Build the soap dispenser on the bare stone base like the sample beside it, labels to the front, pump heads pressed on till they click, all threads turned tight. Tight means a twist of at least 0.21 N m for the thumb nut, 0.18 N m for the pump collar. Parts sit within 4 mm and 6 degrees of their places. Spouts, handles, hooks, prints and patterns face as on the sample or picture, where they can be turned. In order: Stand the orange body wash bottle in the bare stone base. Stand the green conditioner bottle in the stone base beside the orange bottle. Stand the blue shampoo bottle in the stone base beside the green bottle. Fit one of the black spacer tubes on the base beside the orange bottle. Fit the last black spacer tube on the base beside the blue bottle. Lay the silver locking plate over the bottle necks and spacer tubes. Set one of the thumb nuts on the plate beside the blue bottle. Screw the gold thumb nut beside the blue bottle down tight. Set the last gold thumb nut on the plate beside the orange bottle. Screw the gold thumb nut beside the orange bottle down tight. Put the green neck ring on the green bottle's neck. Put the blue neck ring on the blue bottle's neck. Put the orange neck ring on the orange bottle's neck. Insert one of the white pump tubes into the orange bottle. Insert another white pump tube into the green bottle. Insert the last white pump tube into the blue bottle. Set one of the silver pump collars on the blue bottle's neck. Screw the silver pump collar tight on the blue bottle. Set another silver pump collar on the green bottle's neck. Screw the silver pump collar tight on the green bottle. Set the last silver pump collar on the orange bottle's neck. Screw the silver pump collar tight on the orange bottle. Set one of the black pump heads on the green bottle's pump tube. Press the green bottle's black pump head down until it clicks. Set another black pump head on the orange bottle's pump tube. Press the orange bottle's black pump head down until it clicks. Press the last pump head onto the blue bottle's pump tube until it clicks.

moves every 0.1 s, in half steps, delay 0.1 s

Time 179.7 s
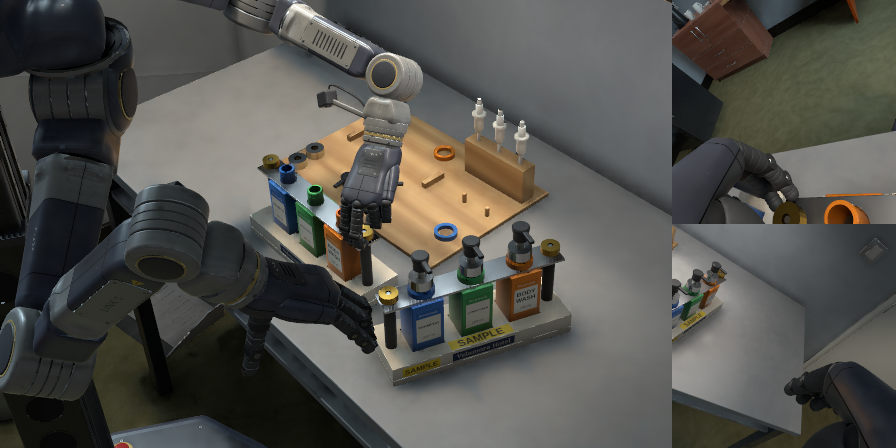C539 R477693442500600500592500540096t515488623i521606624m504606625r487607622l472604602e406698447 L490754561501600501520499598032t514477624i524429626m506430625r490460559l478460554e446696642

L497500501500402500500r500500503e435544538
L498498499500408500500r500500502l500500502
L498498499500410500500r500500502
L497498501500408500500i500501500r500500502e448552481
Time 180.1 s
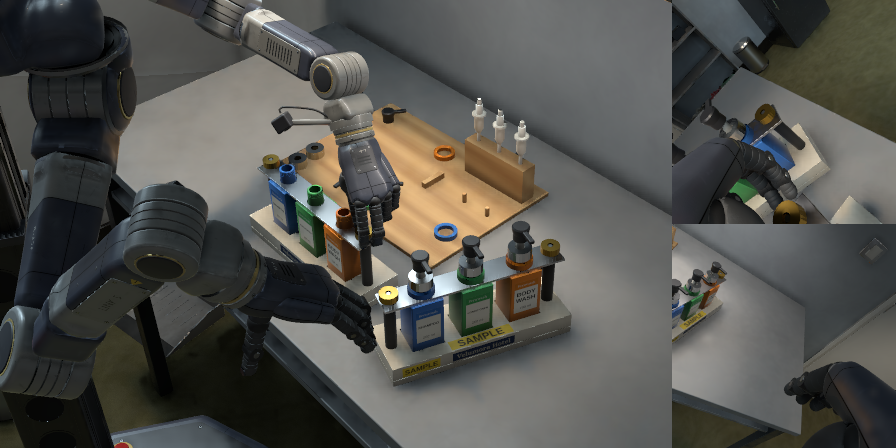C539 R477693441500600500592500540096t515488623i521606624m504606625r487607622l472604602e407698447 L490754561500600501459499591033t515477624i524429625m507430625r490460563l478461556e436703647

L499498502500406500500r500500502l500500502
L501500503501400498500r500500502
L499500502501394498500
L498500503503392499500r500500501l501500501e501528421
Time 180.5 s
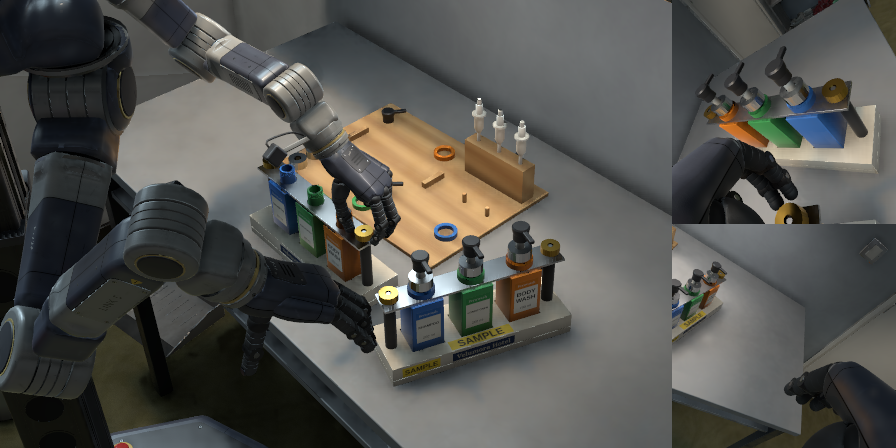C539 R477693441500600500592500540096t515488623i521606624m504606625r487607622l472604602e407697447 L490753561500600500408500540032t515477624i524430625m507430625r490460565l478461559e425715639

L498502503502392501500t500496500i500503500m500504500
L499504504502392501500t500495500i500504500m500505500e549494419
L498502503502400501500t500495500i500504500m500505500
L496498502503438499500t500498500i500504500m500505500
